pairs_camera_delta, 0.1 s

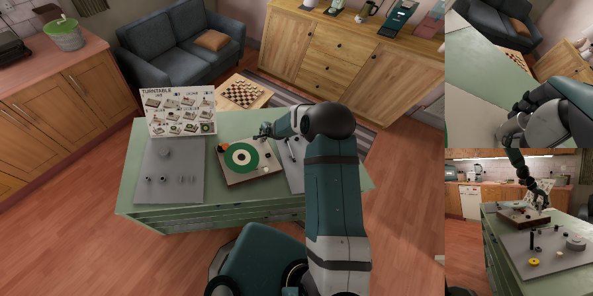R 215 -57 982, 0 53 85, 3 -85 53, 16, tips 15 29 124, 24 61 125, 6 60 125. Base. Head 32 58. Camera 903, 0 -53 -85

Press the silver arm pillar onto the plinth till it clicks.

position x=+0 y=+2 z=+4 rotation rx=-0.1 ry=-0.1 rz=+0.0 grip=-15 thumb thumb_x=+1 thumb_y=+13 thumb_z=-3 index index_x=-1 index_y=-6 index_z=-2 middle middle_x=+0 middle_y=-6 middle_z=-3 | head pan=+0.2 tilt=+0.0
